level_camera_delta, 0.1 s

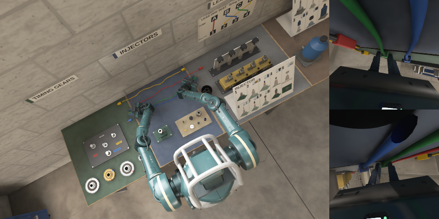R 9 1520 687, 43 50 75, -87 1 49, 21. L -476 1519 441, -83 56 6, -7 1 -100, 21. Base. Camera 1535, -13 95 28, 99 14 0

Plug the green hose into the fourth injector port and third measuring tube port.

R500501500500500500501 L500500501500500500500
